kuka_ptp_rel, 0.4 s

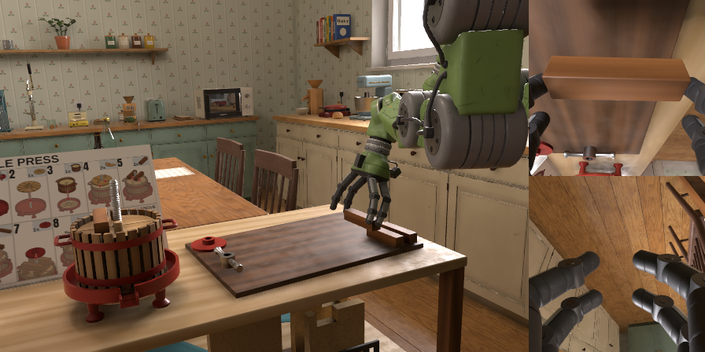R joints 30 -3 92 35 43 -123 -47, 548 -468 280, 36 -20 -91, 50 86 1, 26, tips 19 -21 146, 18 21 146, -18 21 147, -18 -21 146. L joints -41 2 77 17 29 -134 75, 467 -29 98, 8 38 -92, -98 21 0, 103, tips 18 59 146, 18 -60 145, -18 -68 147, -18 68 146. Torso joints 680. Base. Camera -209 774 413, 77 -60 -21, -62 -78 -4

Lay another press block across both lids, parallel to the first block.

R: PTP_REL {A1 0.11, A2 0.16, A3 -0.17, A4 -0.08, A5 0.03, A6 0.09, A7 -0.12}
R: GRIP(26.1)
L: PTP_REL {A1 10.11, A2 -9.01, A3 9.63, A4 5.58, A5 0.09, A6 -3.16, A7 -10.72}
L: GRIP(88.0)
